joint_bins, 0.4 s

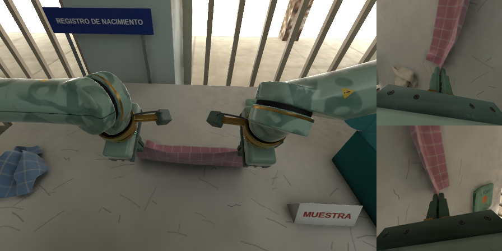R joints 136 30 -120 125 -123 77 -16, 507 -114 91, 41 0 -91, 91 0 41, 2. L joints 114 42 -96 127 102 -101 27, 508 145 90, 41 0 -91, -91 1 -41, 2. Torso joints 188. Base. Head 3 42. Camera 220 5 426, 74 4 -67, 5 -100 0

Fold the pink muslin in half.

118 127 125 147 114 129 151 12 119 131 119 147 119 129 145 13 128 128 128 128 128 128
